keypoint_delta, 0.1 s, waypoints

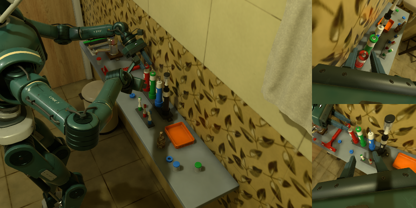R -70 781 983, 30 66 69, 91 1 -41, 47. L -43 842 1205, 58 65 -50, -66 0 -76, 35. Camera 1003, 0 67 74, 100 0 0

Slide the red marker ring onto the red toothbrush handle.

R528506470481514491493513495 L491490507497500496505500504
